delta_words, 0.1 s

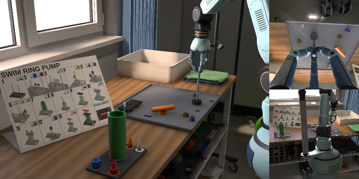R 302 386 1422, 0 100 -1, -83 0 -56, 4, tips 0 -10 146, 9 5 147, -9 5 146. Base. Camera 565, 0 32 95, 100 0 0

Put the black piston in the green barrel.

R left 11 up 20 close 4t500512494i485491490m513492491 B500500500
